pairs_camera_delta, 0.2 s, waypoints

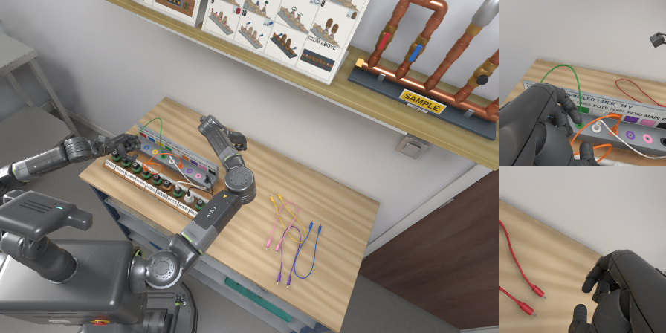R -57 -63 1282, 8 72 69, 82 -44 36, 7, tips 17 31 107, 18 63 108, 6 43 75, -10 41 66, -21 39 60. L -431 -53 1132, 60 48 64, -6 83 -56, 14, tips 17 -26 107, 17 -67 108, 6 -44 74, -9 -40 66, -21 -39 59. Base. Camera 2035, 10 -55 -83

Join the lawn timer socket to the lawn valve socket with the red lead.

R: position x=-2 y=+15 z=+21 rotation rx=-2.0 ry=+0.6 rz=+0.9 grip=-1 thumb thumb_x=+0 thumb_y=+0 thumb_z=+0 index index_x=+0 index_y=+0 index_z=+0 middle middle_x=+0 middle_y=+0 middle_z=+0 ring ring_x=+0 ring_y=+0 ring_z=+0 little little_x=+0 little_y=+0 little_z=+0 | L: position x=+0 y=+0 z=+0 rotation rx=+0.1 ry=+0.0 rz=+0.0 grip=+1 thumb thumb_x=+1 thumb_y=+0 thumb_z=+0 index index_x=+0 index_y=-1 index_z=+0 middle middle_x=+0 middle_y=+0 middle_z=+0 little little_x=+0 little_y=+0 little_z=+0 | base forward=+0 left=+0 turn_left=+0.0
